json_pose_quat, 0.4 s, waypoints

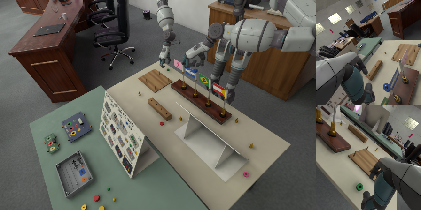R 415 -334 49, 0 -1 -100, 96 28 0, 29, tips 24 22 138, 25 88 135, 9 54 93. L 525 136 325, 2 -2 -100, -88 48 -3, 19, tips 24 -30 133, 26 -86 135, 9 -54 93. Base. Camera 1160 815 1017, -31 -61 -73, -80 58 -14
{"right": {"position": [0.415, -0.334, 0.049], "rotation": [0.004, 0.602, 0.799, -0.001], "gripper": 0.029, "thumb": [0.024, 0.022, 0.138], "index": [0.025, 0.088, 0.135], "middle": [0.009, 0.054, 0.093]}, "left": {"position": [0.525, 0.136, 0.325], "rotation": [0.004, -0.508, 0.861, -0.015], "gripper": 0.019, "thumb": [0.024, -0.030, 0.133], "index": [0.026, -0.086, 0.135], "middle": [0.009, -0.054, 0.093]}, "base": [0.000, 0.000, 0.000]}

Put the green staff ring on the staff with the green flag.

{"right": {"rotation": [0.001, 0.604, 0.797, -0.003], "gripper": 0.024, "thumb": [0.024, 0.027, 0.133], "index": [0.025, 0.087, 0.136]}, "left": {"position": [0.619, 0.178, 0.357], "rotation": [0.003, -0.509, 0.861, -0.016], "gripper": 0.020, "index": [0.025, -0.086, 0.135]}}
